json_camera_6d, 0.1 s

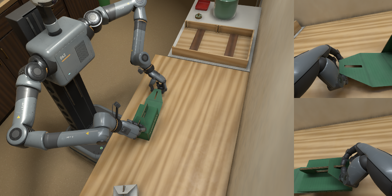R -39 135 1182, 32 -6 95, 79 57 -23, 0, tips 17 38 107, 24 53 109, 6 45 64, -14 42 57. L 64 -30 1401, -5 89 46, -99 -9 6, 1, tips 18 -34 108, 25 -59 109, 6 -44 75, -13 -40 67. Base. Camera 1859, -9 -62 -78
{"right": {"position": [-0.039, 0.135, 1.182], "rotation": [0.525, -0.820, -0.228, 0.789, 0.570, -0.229], "gripper": 0.000, "thumb": [0.017, 0.038, 0.107], "index": [0.024, 0.053, 0.109], "middle": [0.006, 0.045, 0.064], "ring": [-0.014, 0.042, 0.057]}, "left": {"position": [0.064, -0.030, 1.401], "rotation": [-0.092, 0.452, -0.887, -0.994, -0.086, 0.060], "gripper": 0.001, "thumb": [0.018, -0.034, 0.108], "index": [0.025, -0.059, 0.109], "middle": [0.006, -0.044, 0.075], "ring": [-0.013, -0.040, 0.067]}, "base": [0.000, 0.000, 0.000]}

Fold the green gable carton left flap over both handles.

{"right": {"position": [-0.038, 0.137, 1.187], "rotation": [0.541, -0.818, -0.197, 0.784, 0.575, -0.234], "gripper": 0.000, "thumb": [0.019, 0.048, 0.102], "index": [0.023, 0.044, 0.102], "middle": [0.006, 0.045, 0.064], "ring": [-0.013, 0.042, 0.058]}, "left": {"position": [0.058, -0.035, 1.380], "rotation": [-0.094, 0.385, -0.918, -0.992, -0.111, 0.055], "gripper": 0.001, "thumb": [0.018, -0.034, 0.108], "index": [0.025, -0.060, 0.109], "middle": [0.006, -0.044, 0.075], "ring": [-0.013, -0.040, 0.066]}, "base": [0.000, 0.000, 0.000]}
